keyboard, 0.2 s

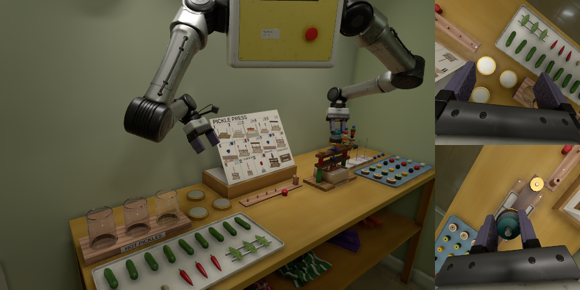R 568 330 1251, -10 86 -49, -98 0 19, 34. L -35 315 966, 52 79 -32, -50 -2 -86, 94. Base. Camera 594, 0 31 95, 100 0 0

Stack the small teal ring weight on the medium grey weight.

R> z11
